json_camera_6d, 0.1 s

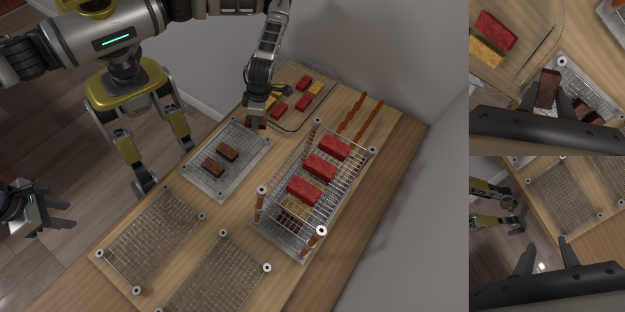R -387 136 655, 30 34 89, 53 72 -45, 42. L 70 -113 922, 1 53 85, -18 84 -52, 32. Base. Camera 828, -1 -53 -85
{"right": {"position": [-0.387, 0.136, 0.655], "rotation": [0.795, -0.605, -0.037, 0.527, 0.720, -0.452], "gripper": 0.042}, "left": {"position": [0.070, -0.113, 0.922], "rotation": [0.984, 0.146, -0.102, -0.178, 0.837, -0.517], "gripper": 0.032}, "base": [0.000, 0.000, 0.000]}

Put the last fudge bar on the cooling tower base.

{"right": {"position": [-0.387, 0.136, 0.655], "rotation": [0.795, -0.606, -0.037, 0.527, 0.719, -0.452], "gripper": 0.042}, "left": {"position": [0.049, -0.102, 0.919], "rotation": [0.944, 0.274, -0.181, -0.328, 0.805, -0.495], "gripper": 0.032}, "base": [0.000, 0.000, 0.000]}
